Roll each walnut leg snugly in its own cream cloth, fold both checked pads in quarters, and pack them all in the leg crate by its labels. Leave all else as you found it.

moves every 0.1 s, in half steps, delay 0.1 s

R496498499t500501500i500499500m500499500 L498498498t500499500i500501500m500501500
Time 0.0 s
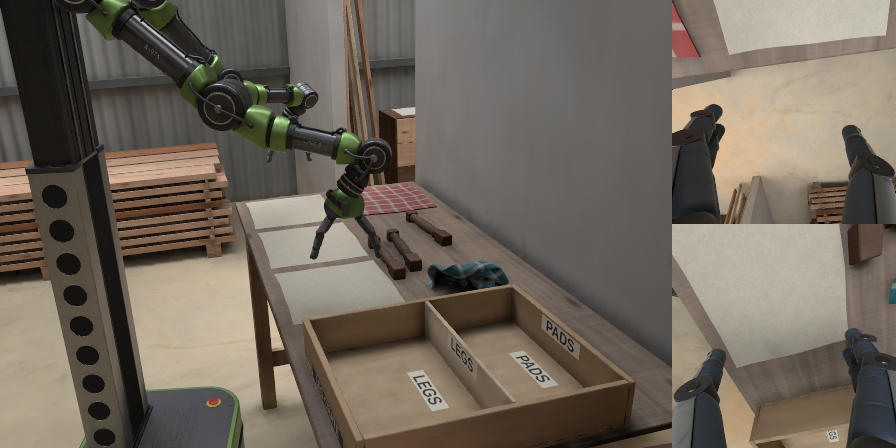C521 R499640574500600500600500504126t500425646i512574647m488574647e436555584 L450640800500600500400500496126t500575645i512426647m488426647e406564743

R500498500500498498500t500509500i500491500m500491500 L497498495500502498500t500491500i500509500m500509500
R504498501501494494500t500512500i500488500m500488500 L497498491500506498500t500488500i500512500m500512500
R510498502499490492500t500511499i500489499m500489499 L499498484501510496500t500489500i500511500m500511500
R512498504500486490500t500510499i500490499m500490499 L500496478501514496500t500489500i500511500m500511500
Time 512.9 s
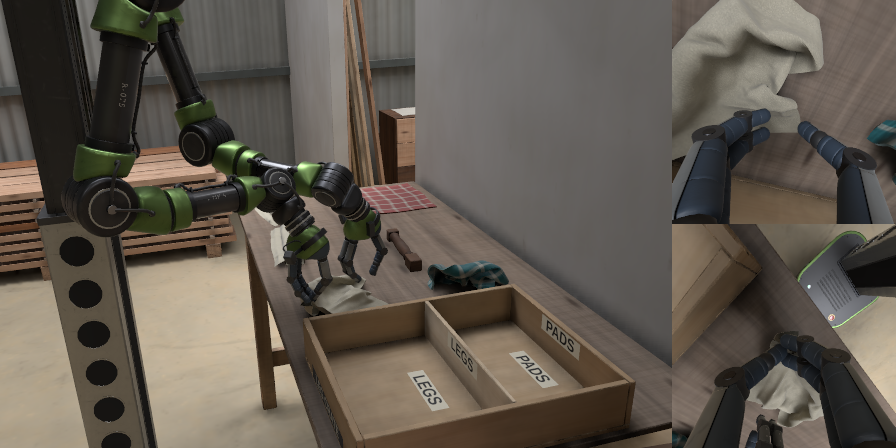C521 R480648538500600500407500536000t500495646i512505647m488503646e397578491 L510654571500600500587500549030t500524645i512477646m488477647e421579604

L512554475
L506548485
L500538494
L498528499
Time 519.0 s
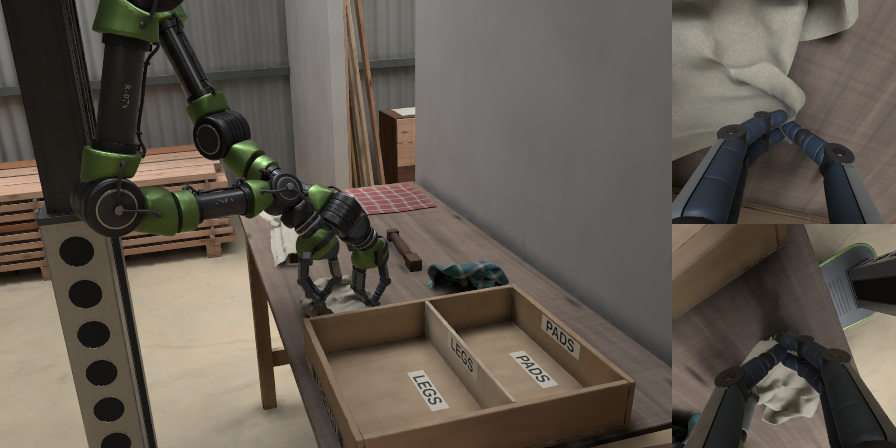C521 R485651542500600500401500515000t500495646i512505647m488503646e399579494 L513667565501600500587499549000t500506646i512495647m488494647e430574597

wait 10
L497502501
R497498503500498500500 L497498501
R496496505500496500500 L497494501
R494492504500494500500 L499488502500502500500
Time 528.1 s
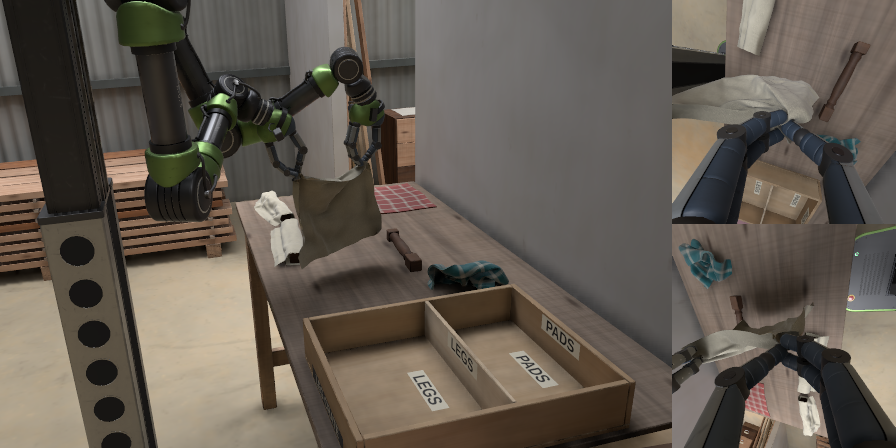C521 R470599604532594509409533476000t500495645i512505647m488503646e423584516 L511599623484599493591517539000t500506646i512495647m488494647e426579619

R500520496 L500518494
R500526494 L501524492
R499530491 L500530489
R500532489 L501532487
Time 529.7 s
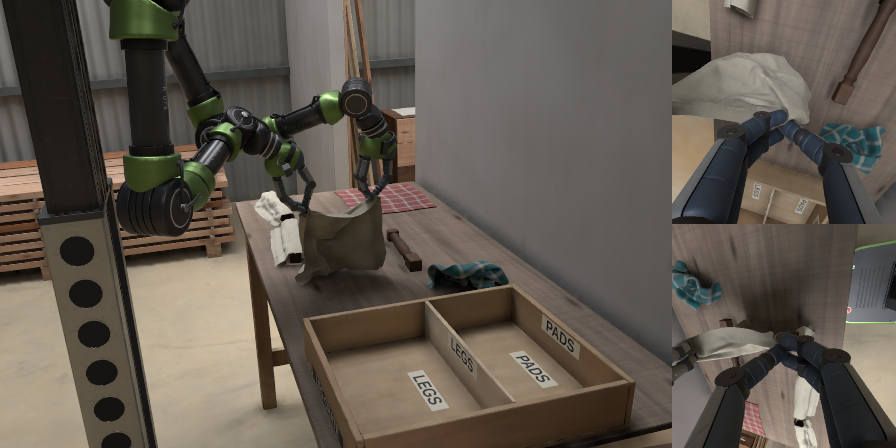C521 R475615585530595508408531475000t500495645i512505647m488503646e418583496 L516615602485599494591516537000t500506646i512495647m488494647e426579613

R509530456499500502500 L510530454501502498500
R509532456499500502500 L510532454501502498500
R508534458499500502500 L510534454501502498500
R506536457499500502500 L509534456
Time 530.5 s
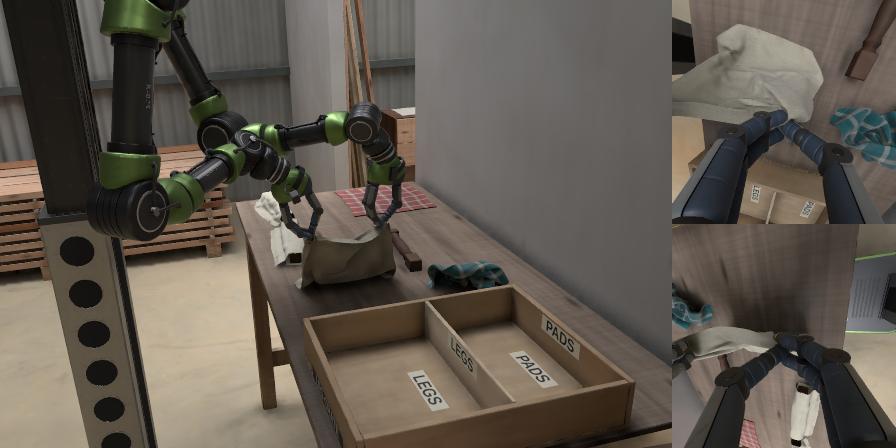C521 R479627571527596508407528475000t500495645i512505647m488503646e411580485 L520627586486599495593515535000t500506646i512495647m488494647e429577608

R508538464 L508536460
R508540464499500504500 L507538462500502496500
R508540464498500506500 L509538463501502496500
R507540466498500506500 L509540463501502496500
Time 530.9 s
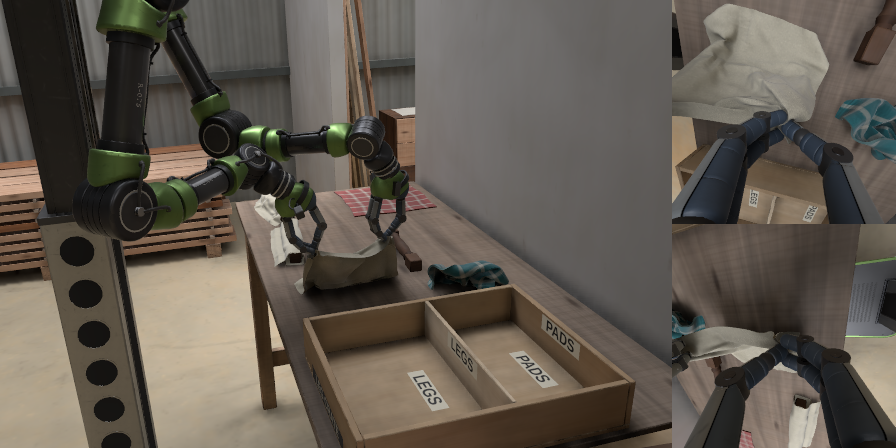C521 R480633565525597507407526475000t500495645i512505647m488503646e406578483 L522634580488599496593513534000t500506646i512495647m488494647e431576606

R506540468500500506500 L509540463501502496500
R506542468500500506500 L506540464500502496500
R506542468500500506500 L506542464500502496500
R506542470498500506500 L506540464500502496500
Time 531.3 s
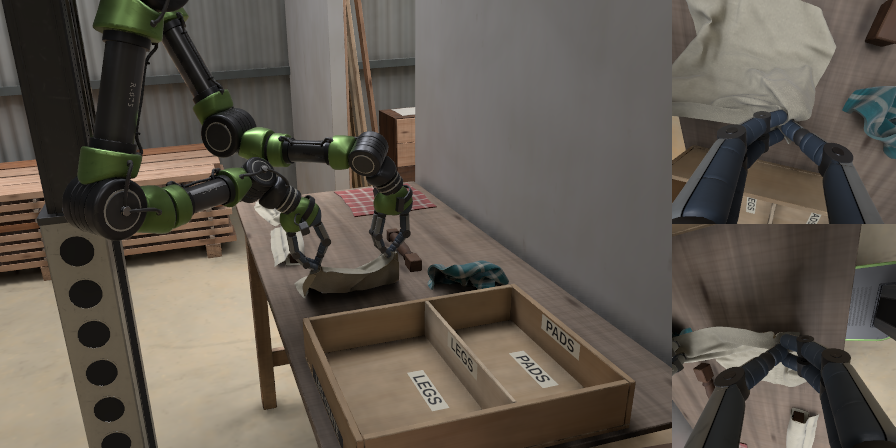C521 R482641559521598506406522475000t500495645i512505647m488503646e402577483 L524641573489599496594511533000t500506646i512495647m488494647e433574602

R505540472498500506500 L507540466501502496500
R506538474498500506500 L506538470501502496500
R505536476498500506500 L504534474
R504532480 L503532477500502496500
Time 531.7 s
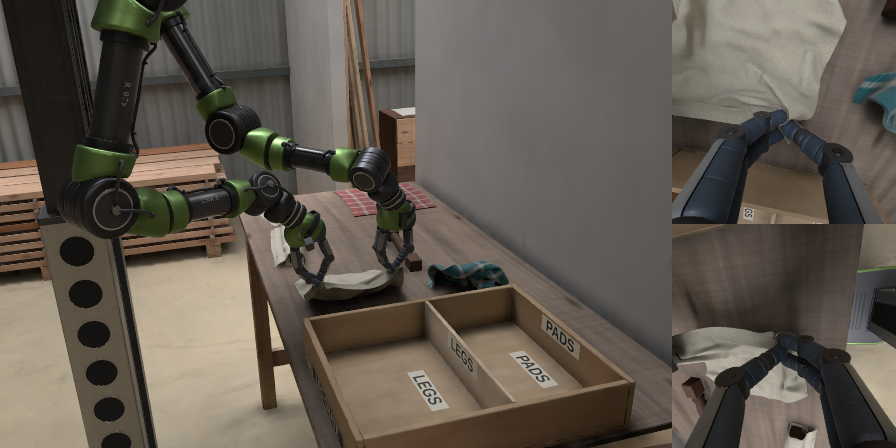C521 R483648554517598505405518474000t500495645i512505647m488503646e399577485 L526648568491600497594509532000t500506646i512495647m488494647e437572599

R504528484499500504500 L502528479
R502524486 L502524484
R502520490 L502520486501502498500
R499516491499500502500 L502514490
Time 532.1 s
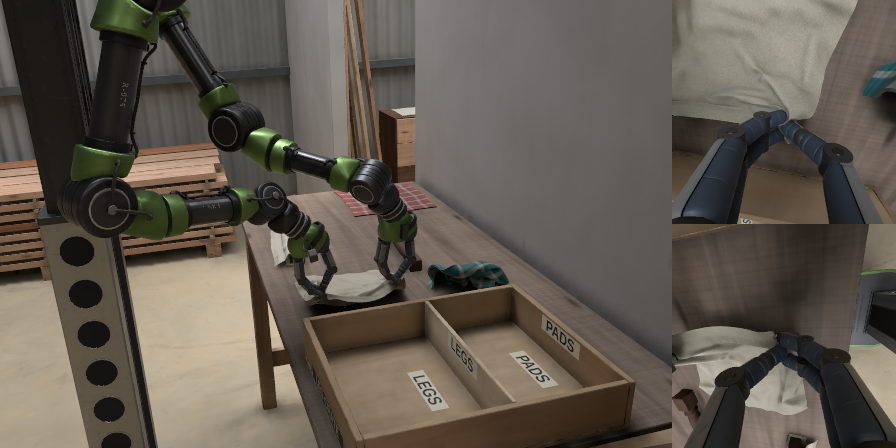C521 R484652551515599504405516474000t500495645i512505647m488503646e397577488 L526653564493600497595508531000t500506646i512495647m488494647e439570597

R500512494 L499510491
hold
hold
hold
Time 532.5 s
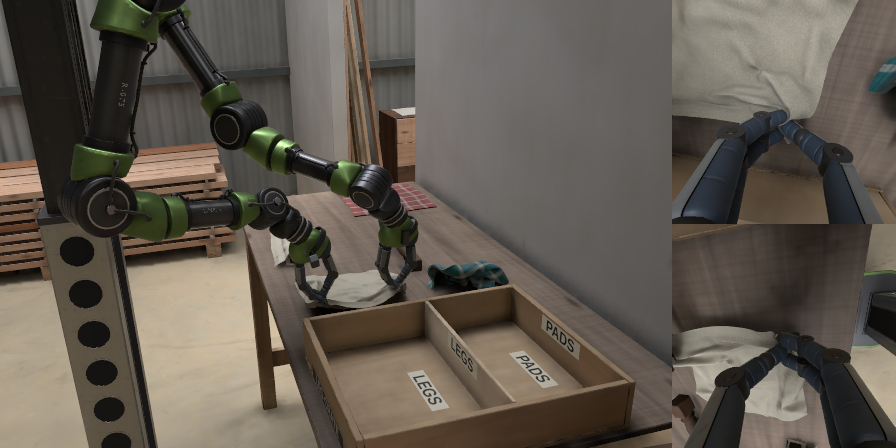C521 R484655550514599504405515474000t500495645i512505647m488503646e397578489 L527654563493600498595507531000t500506646i512495647m488494647e441569595

L499498502
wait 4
L499498504
R497500503
hold
hold
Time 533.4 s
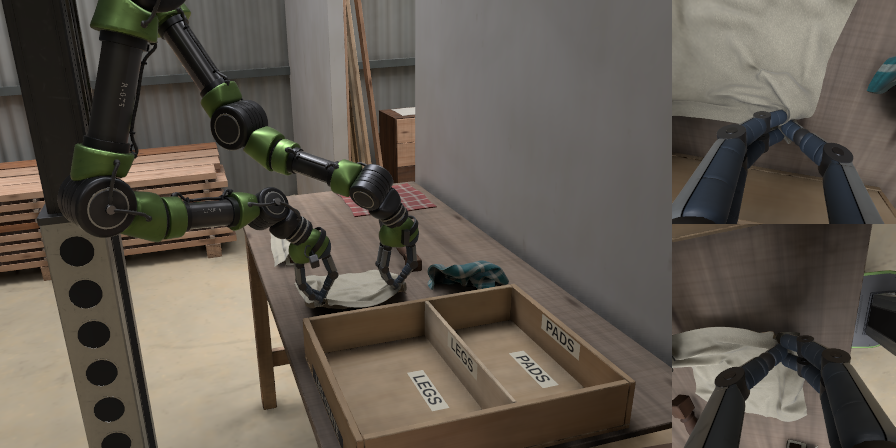C521 R484655550514599504405515474000t500495645i512505647m488503646e397578489 L527654563493600498595507531000t500506646i512495647m488494647e441568595

hold
R499498502
hold
R497496501e500508500 Le495512502
Re497516497 Le492522503
Re497524497 Le490534504
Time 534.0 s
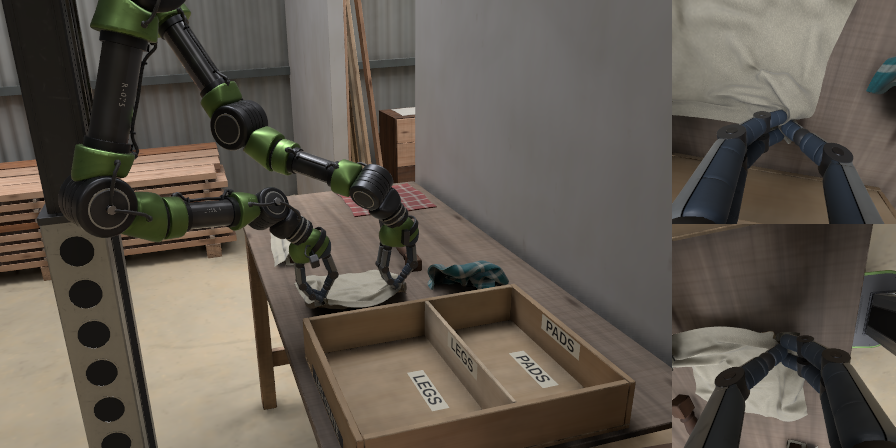C521 R484655550514599504405515474000t500495645i512505647m488503646e397578489 L527654563493600498595507531000t500506646i512495647m488494647e441569595

Re495528496 L497496501e489540506
Re495534496 Le489544506
Re495540496 Le489550506
Re495544496 Le490554504
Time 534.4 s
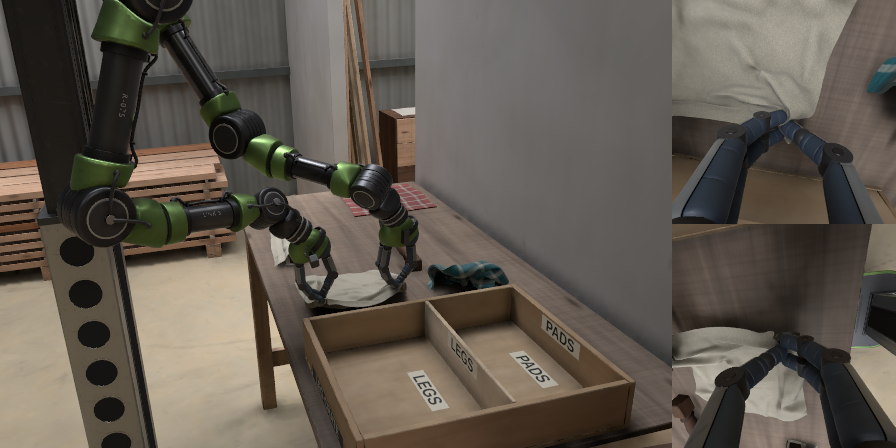C521 R484654550514599504405515474000t500495645i512505647m488503646e396582488 L527654563493600498595507531000t500506646i512495647m488494647e439575596

Re495548496 Le490558504
Re497550497 Le491558505
Re497552497 Le492558503
Re498554499 L497498501e495558502
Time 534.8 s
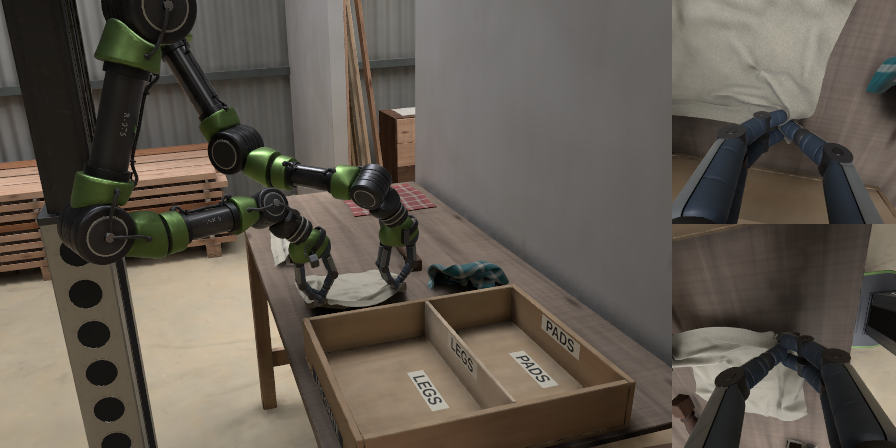C521 R484654550514599504405515474000t500495645i512505647m488503646e395590487 L527654563493600498595507531000t500506646i512495647m488494647e437584597

Re500554500 Le497558501
Re500554500 Le497554501
Re502550501 Le500550500
Re503546503 Le500546500
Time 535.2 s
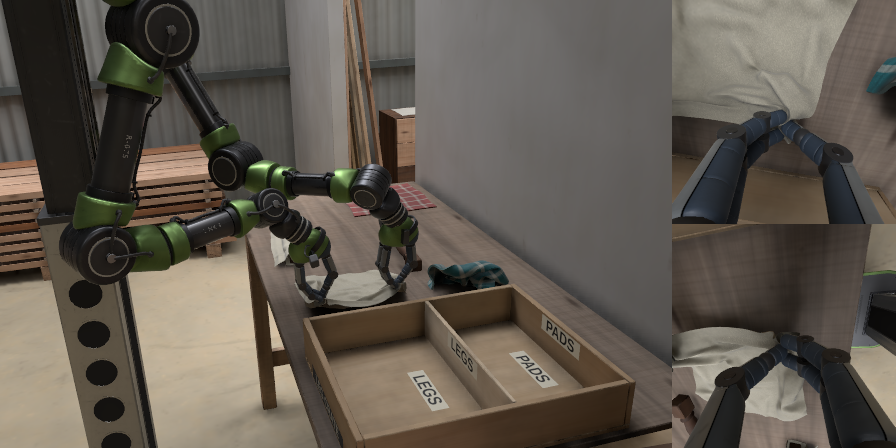C521 R484654550514599504405515474000t500495645i512505647m488503646e394599486 L527654563493600498595507531000t500506646i512495647m488494647e436594597

Re503542503 L497500501e501540498
R499500502e503536503 Le503534499
Re503530503 Le503526499
hold
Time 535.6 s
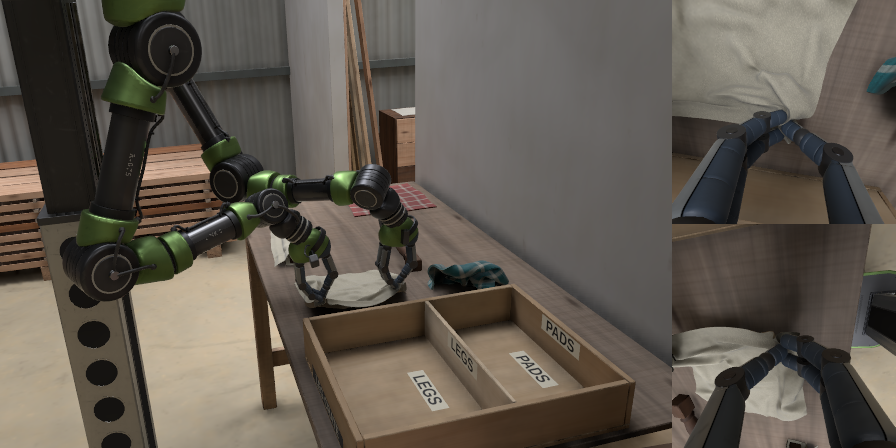C521 R484654550514599504405515474000t500495645i512505647m488503646e394606487 L527654563493600498595507531000t500506646i512495647m488494647e436601597

hold
hold
hold
B500496500
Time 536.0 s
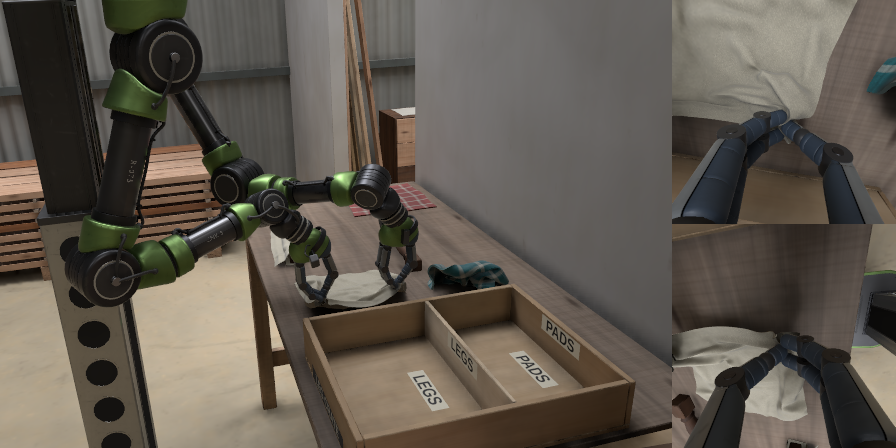C521 R484654550514599504405515474000t500495645i512505647m488503646e394608487 L527654563493600498595507531000t500506646i512495647m488494647e437603597

B500486501
B501474501
B501469501
B501474501
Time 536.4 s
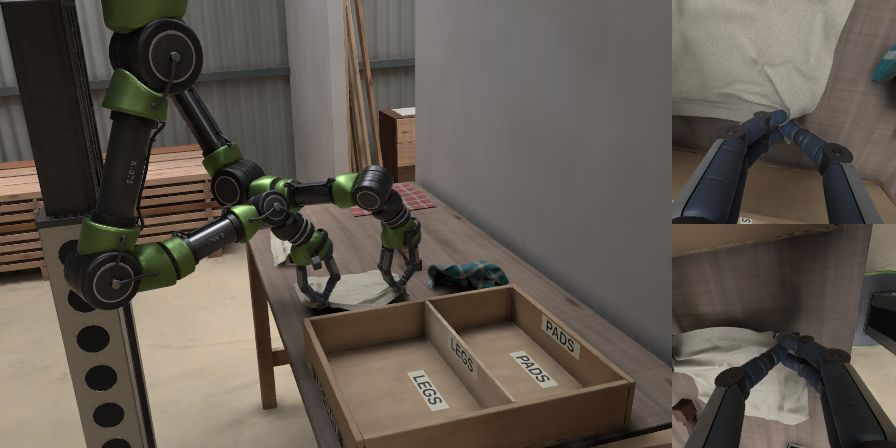C521 R486654545515599504405515474000t500495645i512505647m488503646e396608481 L528654557493600497595507531000t500506646i512495647m488494647e438603592

B500487501
hold
hold
hold
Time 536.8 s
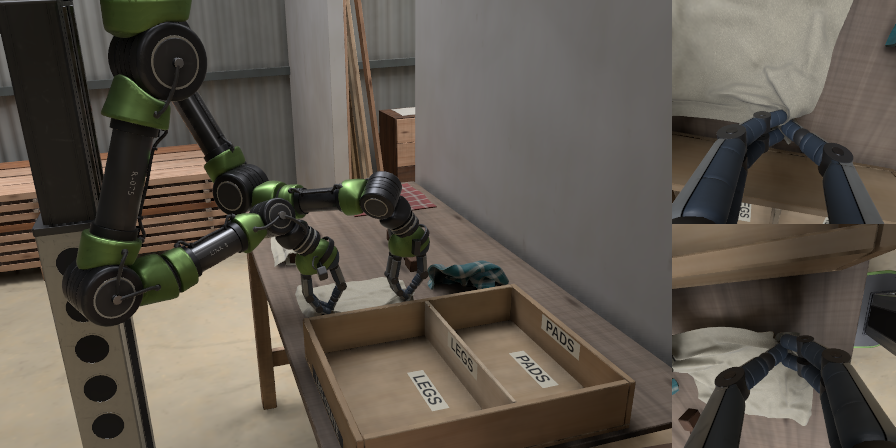C521 R488655538514599505405515474000t500495645i512505647m488503646e399608474 L531654550493600498595507531000t500506646i512495647m488494647e440603585

L498500499
hold
hold
hold
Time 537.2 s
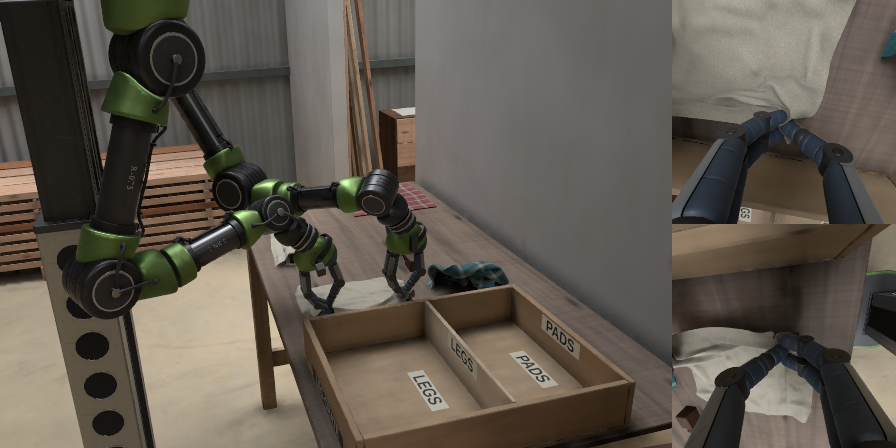C521 R488655539514599504405515474000t500495645i512505647m488503646e398608475 L530654552493600498595507531000t500506646i512495647m488494647e440603586

hold
hold
hold
hold
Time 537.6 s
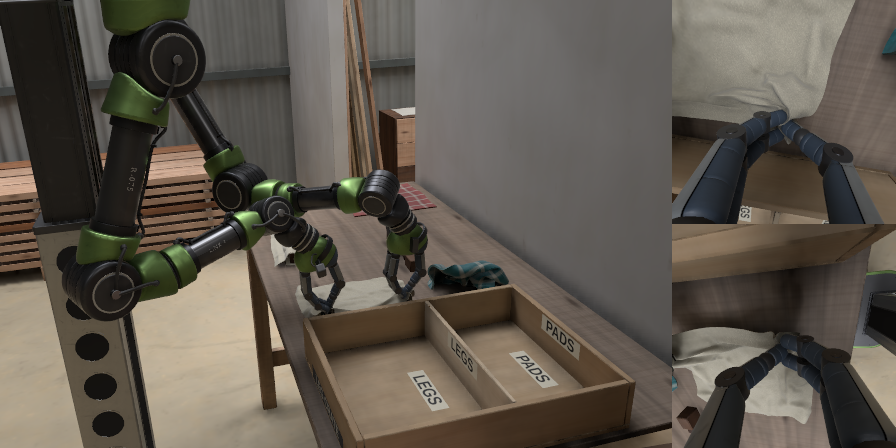C521 R488654539514599504405515474000t500495645i512505647m488503646e398608475 L530654552493600498595507531000t500506646i512495647m488494647e440603585

hold
hold
R498502499 L498502499
R499504497 L499504497
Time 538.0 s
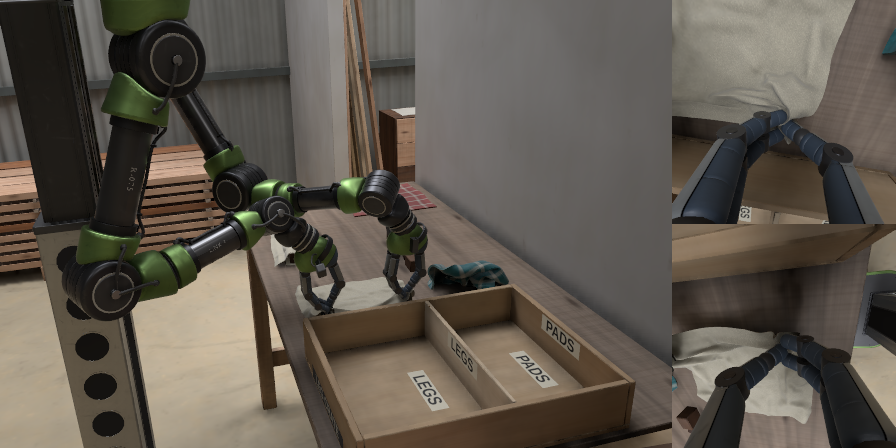C521 R488655539514599504405515474000t500495645i512505647m488503646e398608475 L530654551493600498595507531000t500506646i512495647m488494647e440603585

R501510492499500502500 L499510491
R503516488498500504500 L501516487501502498500
R503520486 L500520485
R503522486498500504500 L502522486
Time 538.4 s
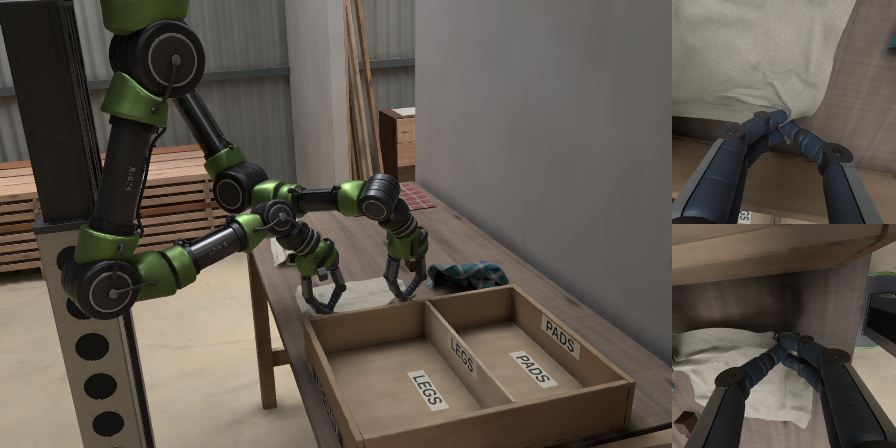C521 R488657537513599504404514474000t500495645i512505647m488503646e397608476 L531657550493600498595507531000t500506646i512495647m488494647e440603585

R503522486498502504500 L502522486501502498500
R503524488498502506500 L502522486500502496500
R502524490498500506500 L499524487
R501524492498500506500 L500524489500502496500
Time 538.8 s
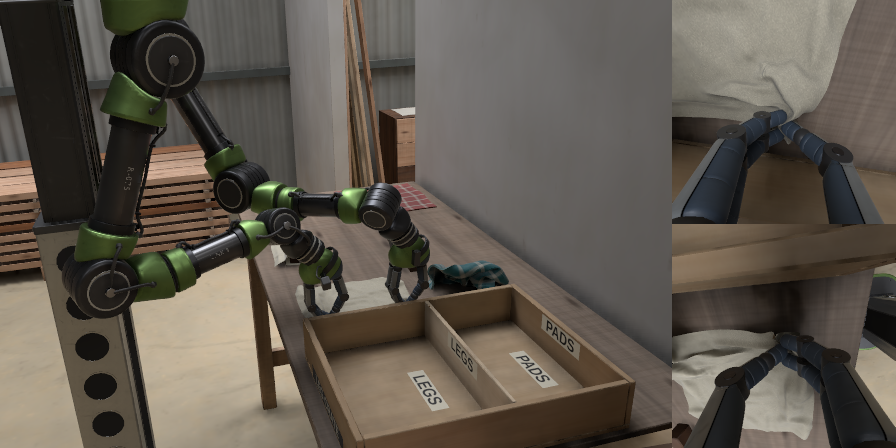C521 R489661535510599503404511474000t500495645i512505647m488503646e396608478 L531660547495600498595505530000t500506646i512495647m488494647e441602583

R501524492498500506500 L499526491
R500524494498500506500 L501524492501504498500
R500520494498500506500 L500520494501502498500
R499514497 L500514496
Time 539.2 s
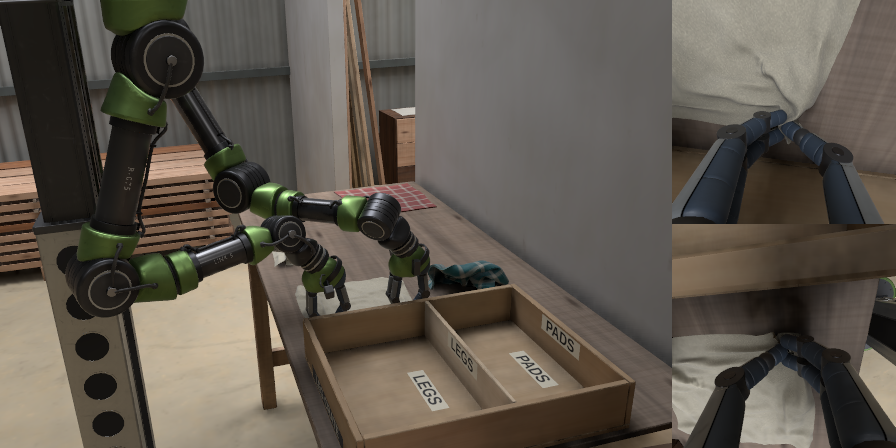C521 R489665533507600502404507474000t500495645i512505647m488503646e397609480 L532665546496600499596504528000t500506646i512495647m488494647e441602583

R498508499
R497504501499500502500
hold
hold
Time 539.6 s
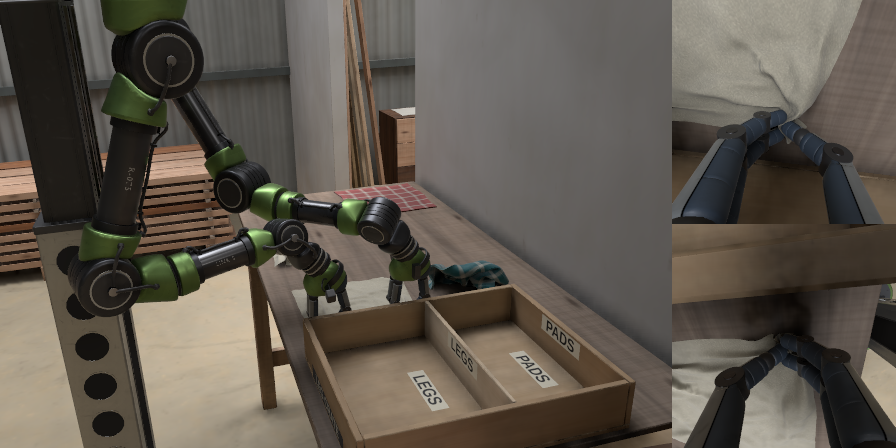C521 R489667533505600501404505474000t500495645i512505647m488503646e397609481 L532666545497600499596504528000t500506646i512495647m488494647e441602582

hold
L497500501
R499500502 L497502501
R499502502 L497504501
R497504501 L497506501
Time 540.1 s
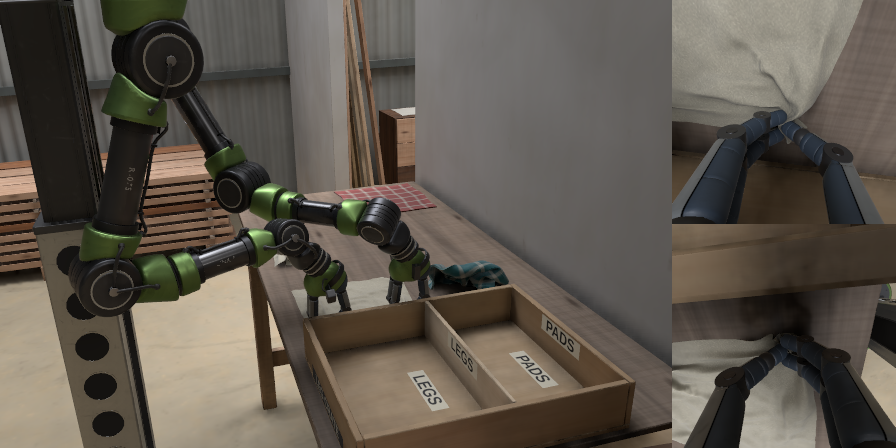C521 R490667533505600501404505474000t500495645i512505647m488503646e397609481 L532667545496600499596504528000t500506646i512495647m488494647e441602582

R498506499 L497506501
L497506501
R497504501
R497504501
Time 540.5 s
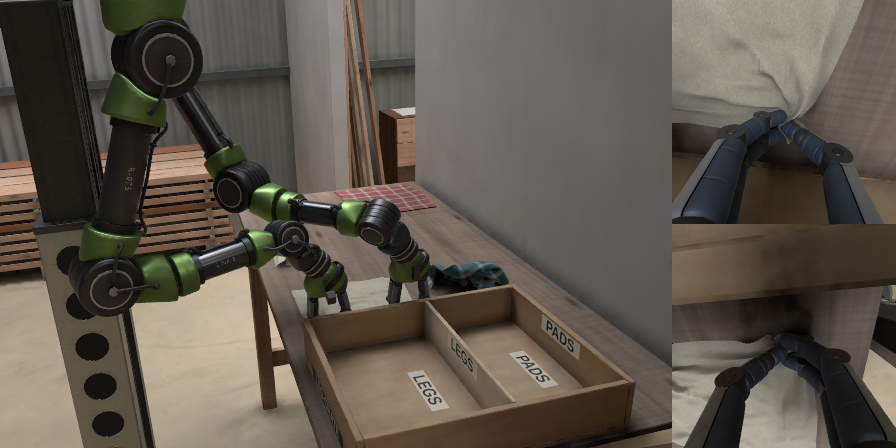C521 R490667533505600501404505474000t500495645i512505647m488503646e397609481 L532667545497600499596503528000t500506646i512494647m488494647e441601582

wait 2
Rt500505498i500496498m500498499 L499506502t500494497i500505497m500505497
R494504500t500496499i500504499m500506500 L502506501t500504499i500496499m500496499
R492504499t500486500i500513500m500515501 L504506502t500515499i500486499m500486499
R491502496t500483500i500516500m500517500 L506504502t500519500i500483500m500483500
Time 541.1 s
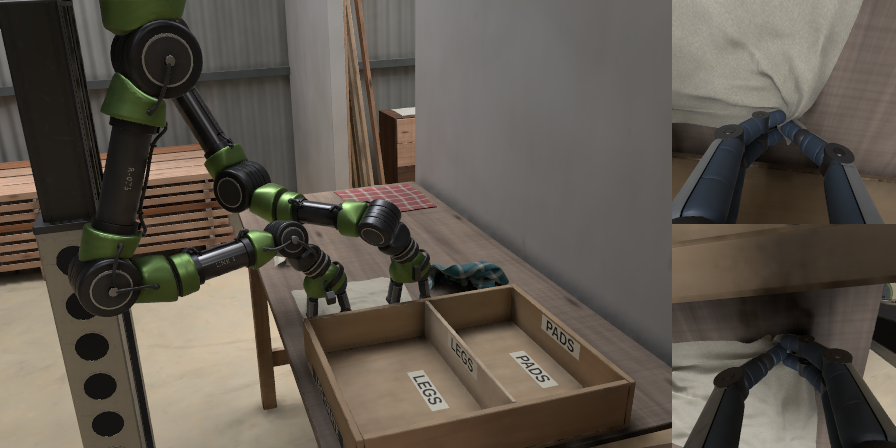C521 R489668533505600501404505474000t500494645i512506646m488505646e397609481 L532668545497600499596503528000t500506645i512493646m488492646e442601582

R489500495t500484501i500516501m500516501 L507502503t500520501i500483500m500484500
R489502495t500491500i500514501m500514501 L507502505t500516501i500487500m500489500
R488502497t500498500i500511501m500511501 L507504505t500512501i500495500m500497500
R488502497 L507504505t500509501i500500501
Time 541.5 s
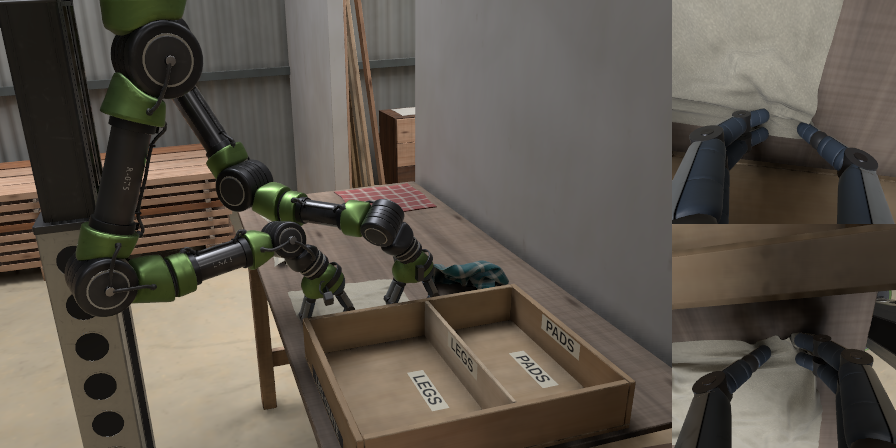C521 R488668532505600501404505474027t500476645i512521646m488521646e396609480 L534668545497600499596503528033t500524644i512475646m488475646e443600582

R488502497t500503500i500501501m500501501 L507502503t500501501i500502500m500502500
R488502497t500505499i500495500m500496500 L507502503t500495500i500504499m500504499
R489502495t500505498i500494500m500495500 L507502503t500494500i500504499m500504499
R489502495t500499500i500499501m500501501 L507500503i500504499m500504499
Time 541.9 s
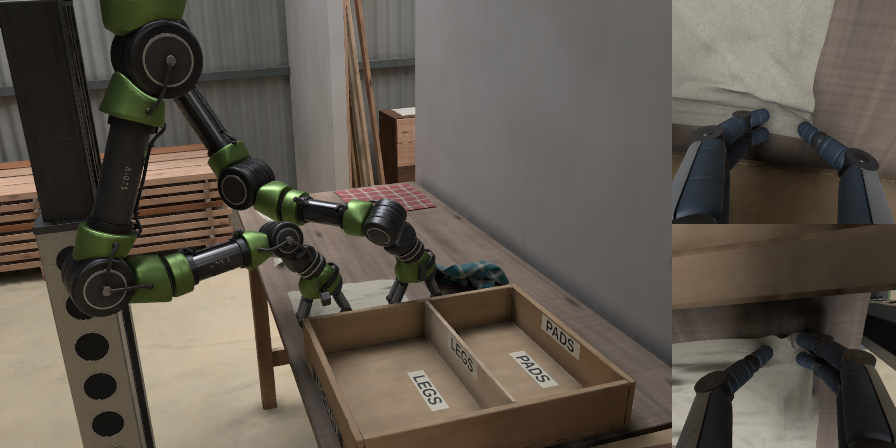C521 R487668532505600501404505474023t500480645i512521646m488519645e395608479 L535668545497600499596503528028t500522644i512477646m488477646e444600581

R489500495t500497501 L507500503t500504502i500499501m500498501
R488500497i500503501m500504502 L507500503t500506502
R488502497m500505502 Lt500508502
R492502499i500504501m500505502 L503502503t500508502
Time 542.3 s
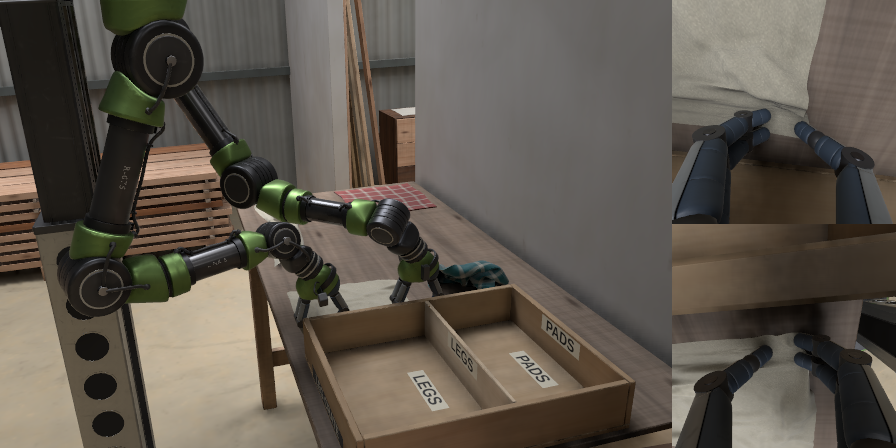C521 R485667531505600501404505474023t500479645i512519646m488518645e394608478 L537668545497600499596504528026t500520644i512477647m488477647e446599581

Rm500506502 Lt500508502
Rm500507502 Lt500509502
Ri500503501m500508502
Ri500503502m500509503 Lt500510503
Lt500510503
Ri500503502m500509503 Lt500511503
Ri500504501
R499500502500500500500m500509502 L499500502t500511502
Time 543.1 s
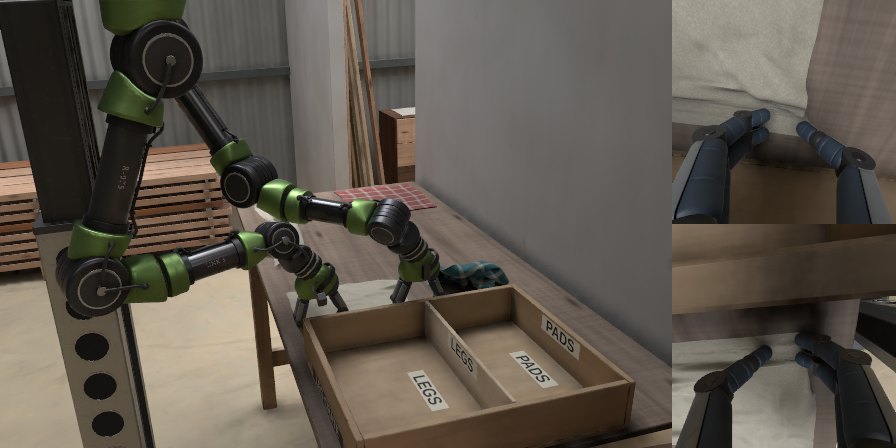C521 R485667531505600501404505474024t500478645i512520647m488520646e394607478 L537667545497600499596503528029t500523645i512477647m488477647e446598581

hold
Lt500511502
Rm500503500
Rm500501500 Lt500505501
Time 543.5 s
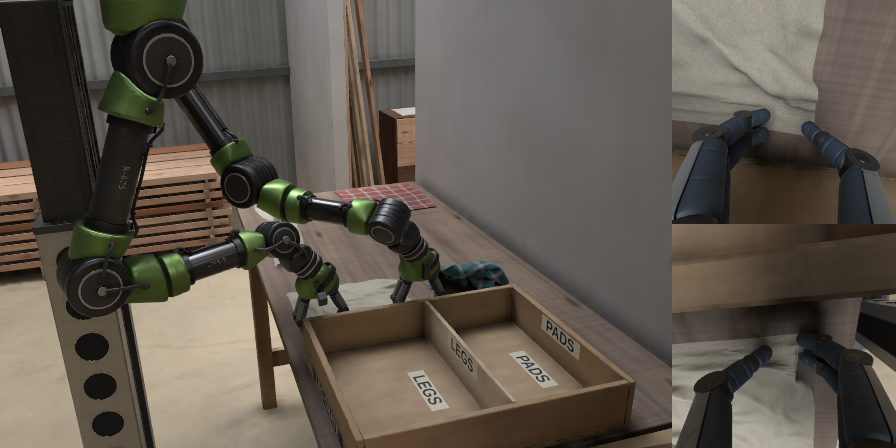C521 R485667531505600501404505474028t500478645i512522647m488525648e394607478 L537667545497600499596503528035t500529646i512477647m488477647e446598581

Ri500502500m500499500 L497502501t500504501
R497498501 L497498501500500500500t500503501
Ri500502500m500498500 Lt500502501
R499498502i500501500m500498500 Lt500500501
Ri500499500m500497499 Lt500498500
R497498501 L497498501t500498499
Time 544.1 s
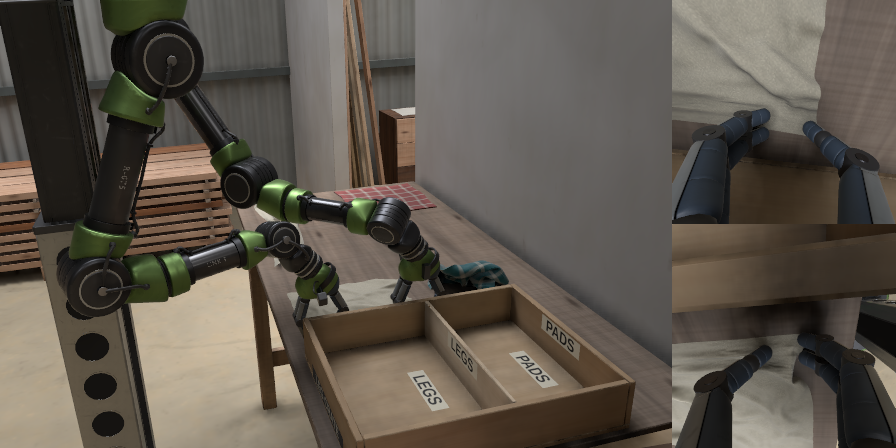C521 R485667531505600501404505474028t500478645i512523647m488523647e394607478 L537667545497600499596503528036t500530647i512477647m488477647e446599581

Ri500498499 Lt500497499
Ri500499500 Lt500497499
Ri500499500 Lt500497499
R497500501t500496500i500503500m500503500 Lt500503499i500495500m500495500
R496504500 L499504502t500506500i500492500m500493500
R494506498 L499506502t500506500
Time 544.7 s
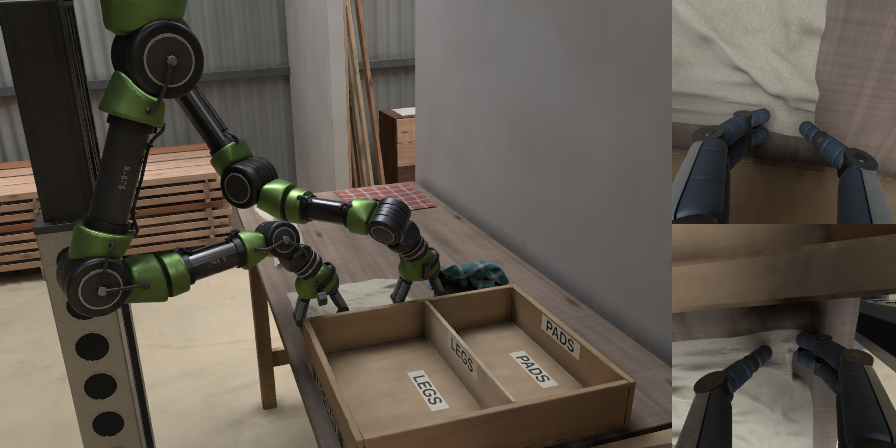C521 R485667531505600501404505474027t500477645i512522647m488522647e394607478 L537667545497600499596503528034t500526646i512476647m488476647e446598581

L499506502i500496500m500496500
hold
Lt500503500
Ri500502501m500502501
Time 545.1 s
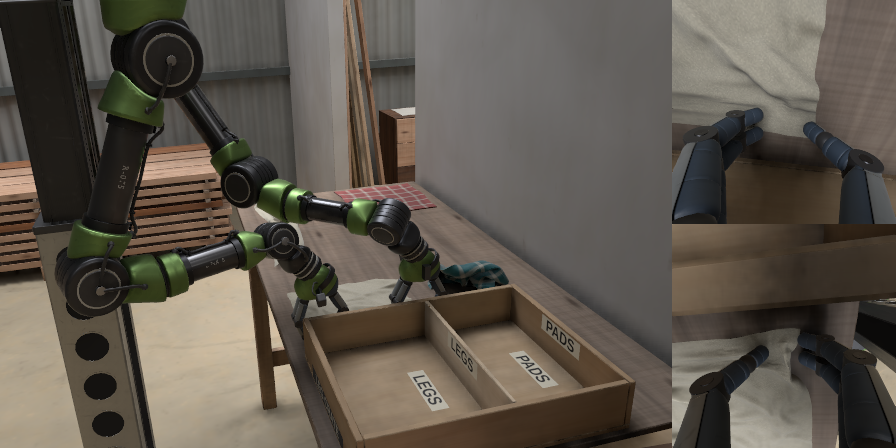C521 R485667531505600501404505474031t500474645i512523646m488523646e393607478 L537667545497600499596503528044t500530645i512469647m488469647e446598581

R499500502m500503501 L497502503
R499498502i500503501 L497500503t500503501
R499496502 L495496502t500503501
R499492502 L495492502t500503501
R499484502m500502500 L495484502
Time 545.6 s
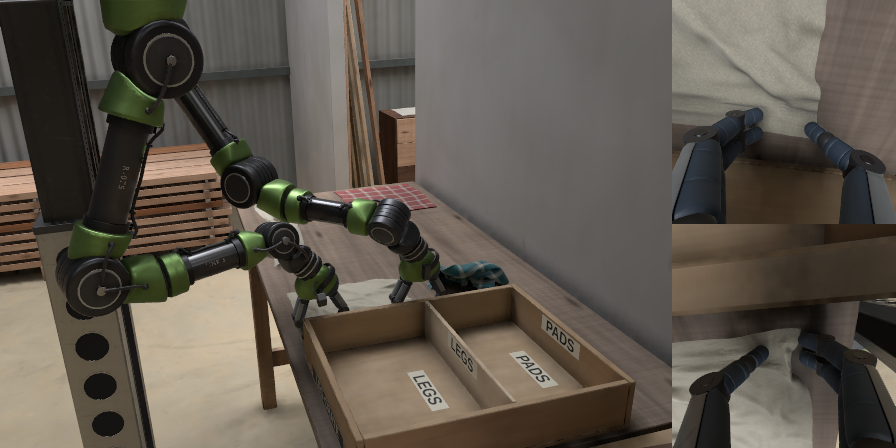C521 R485667531505600501404505474033t500474645i512524647m488524647e394607478 L537667546497600499596503528046t500532645i512469647m488469647e446598581

R497476501i500500499m500500499 L495472507t500501500
R497464501499500502500i500499500m500499500 L494456515501500498500t500499500
R497454503i500499500m500499500 L492442525502500496500
R498448504499500502500 L492436536502500496500t500498500
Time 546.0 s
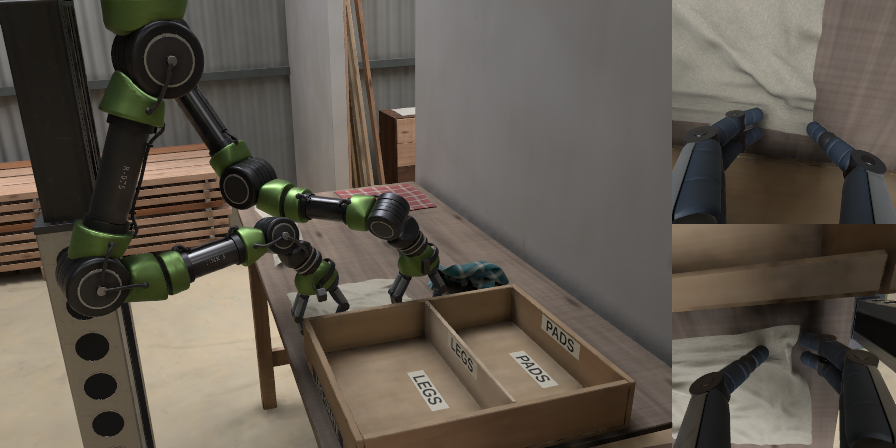C521 R485664531505600501404505474034t500474645i512525646m488525646e393607478 L537663546497600499596503528048t500534646i512469647m488469647e445599582

R498448506499500502500 L493436545502500496500
R498456506499500502500 L493448555502500496500
R498466506499500502500 L493458566502500496500
R498472504499500502500 L492468579502500496500
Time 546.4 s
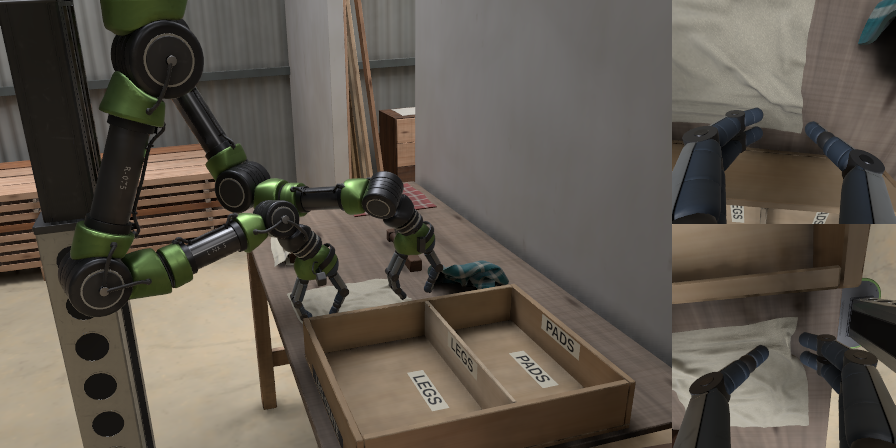C521 R485656531504600501404504474033t500474645i512525647m488525647e395608478 L536653553500600500596500528046t500532646i512469647m488469647e441603585

R498476504499500502500 L492472594
R498478504499500502500 L491476607502498496500
R496480505498500504500 L491478617
R496482505 L491482624502498496500
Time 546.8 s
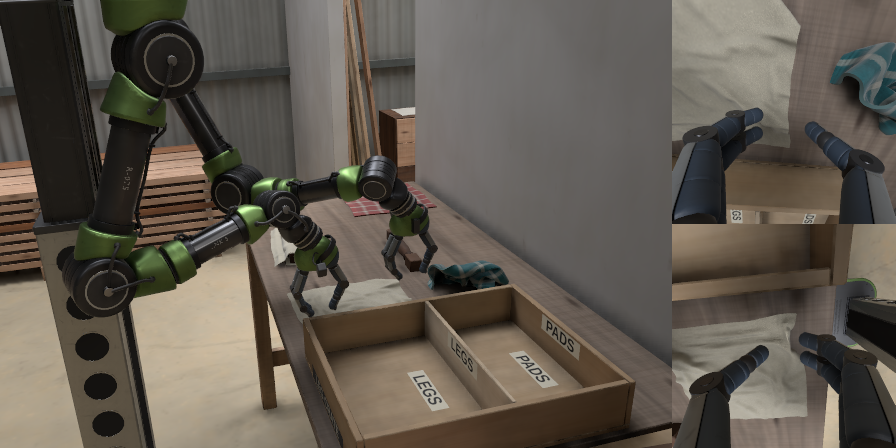C521 R485652532502600501403502474033t500474645i512525647m488525647e396608479 L535648568502600500596498528046t500532646i512469647m488469647e437606592

R497484503 L490484625502500496500
R498486504499500502500 L491488622502500496500
R498486504 L493490618502498496500
R498488504 L494494610502498496500
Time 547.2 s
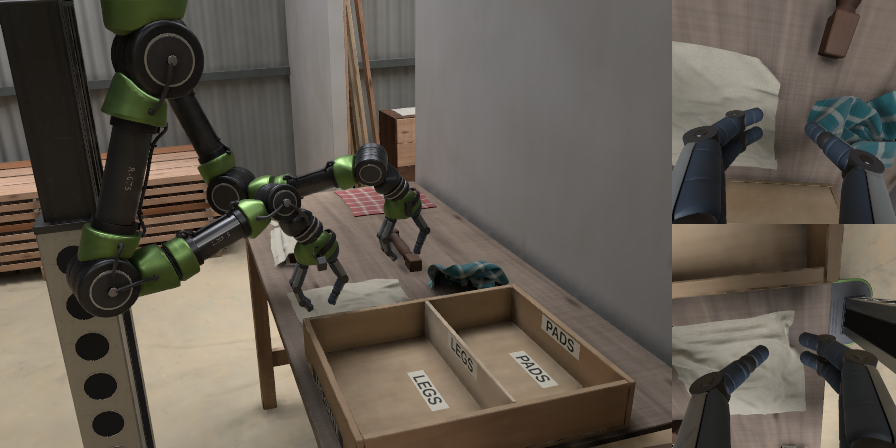C521 R485649532501600500403501474033t500474645i512525647m488525647e397609480 L534646588504600501596496529046t500532646i512469647m488469647e432609599

R497490503 L496498604502498496500
R497490503500502500500 L499500599502498496500
R497490503 L501504598
R497492503500504500500 L506504597501498498500
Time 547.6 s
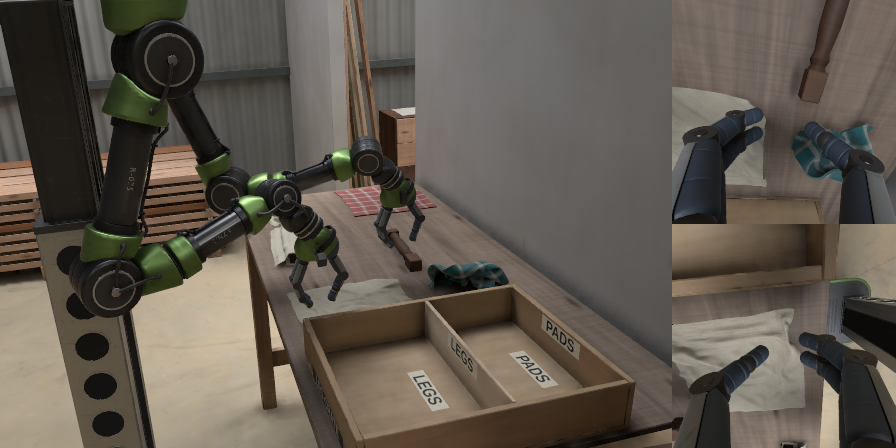C521 R485647533500600500403500474033t500474645i512525647m488525647e398609480 L534645606506600501595494530046t500532646i512469647m488469647e430610605

R497492503 L509508594501498498500
R497494503 L511510591501496498500
R497494503 L511512584
R497496501500502500500 L512510576502498496500
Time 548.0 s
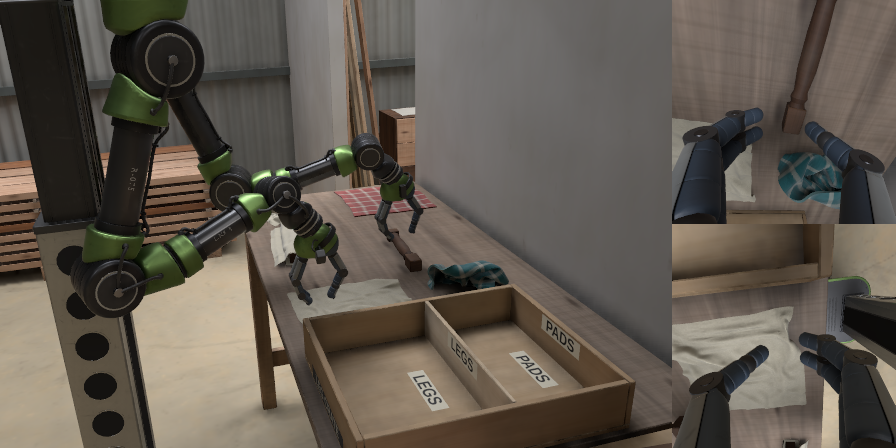C521 R485646533500600500403500476033t500474645i512525647m488525647e399610480 L535647622506600502595493531046t500532646i512469647m488469647e430610609

R497496501 L512510565
L510510554
R499498502 L508510544503498499500
R499498502500502500500 L505508535
